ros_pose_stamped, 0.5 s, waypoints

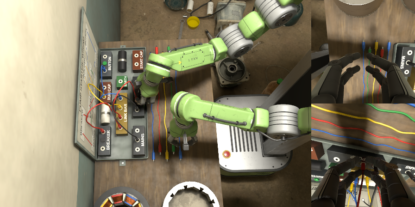R 580 7 71, 28 6 -96, -26 97 -2, 13, tips 18 -14 147, 18 14 147, -18 8 145, -18 -9 146. L 434 190 99, 1 17 -99, 100 0 1, 12, tips 18 14 147, 18 -14 147, -18 -15 147, -18 14 147. Base. Camera 513 462 1274, 1 -33 -94, -100 2 -2
right_pose: {position: {x: 0.5796, y: 0.0073, z: 0.0712}, orientation: {x: -0.129, y: 0.981, z: 0.009, w: 0.145}}
right_gripper: {position: 0.0125}
right_thumb: {thumb_x: 0.0184, thumb_y: -0.0143, thumb_z: 0.1468}
right_index: {index_x: 0.0184, index_y: 0.0142, index_z: 0.1465}
right_middle: {middle_x: -0.0184, middle_y: 0.0077, middle_z: 0.1447}
right_ring: {ring_x: -0.0184, ring_y: -0.0094, ring_z: 0.1459}
left_pose: {position: {x: 0.4339, y: 0.1899, z: 0.0992}, orientation: {x: -0.705, y: -0.704, z: -0.063, w: 0.059}}
left_gripper: {position: 0.0124}
left_thumb: {thumb_x: 0.0184, thumb_y: 0.0144, thumb_z: 0.1470}
left_index: {index_x: 0.0184, index_y: -0.0140, index_z: 0.1466}
left_middle: {middle_x: -0.0184, middle_y: -0.0147, middle_z: 0.1470}
left_ring: {ring_x: -0.0184, ring_y: 0.0145, ring_z: 0.1467}
base: {forward: 0.0000, left: 0.0000, turn_left: 0.000}

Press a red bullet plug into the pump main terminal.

right_pose: {position: {x: 0.5777, y: 0.0063, z: 0.0662}, orientation: {x: -0.129, y: 0.982, z: 0.009, w: 0.138}}
right_gripper: {position: 0.0127}
right_thumb: {thumb_x: 0.0184, thumb_y: -0.0143, thumb_z: 0.1469}
right_index: {index_x: 0.0184, index_y: 0.0141, index_z: 0.1466}
right_middle: {middle_x: -0.0184, middle_y: 0.0168, middle_z: 0.1476}
right_ring: {ring_x: -0.0184, ring_y: -0.0163, ring_z: 0.1468}
left_pose: {position: {x: 0.4370, y: 0.1878, z: 0.0971}, orientation: {x: -0.702, y: -0.706, z: -0.061, w: 0.065}}
left_gripper: {position: 0.0129}
left_thumb: {thumb_x: 0.0184, thumb_y: 0.0143, thumb_z: 0.1470}
left_index: {index_x: 0.0184, index_y: -0.0143, index_z: 0.1467}
left_middle: {middle_x: -0.0184, middle_y: -0.0145, middle_z: 0.1473}
left_ring: {ring_x: -0.0184, ring_y: 0.0141, ring_z: 0.1466}
base: {forward: -0.0001, left: 0.0000, turn_left: 0.000}
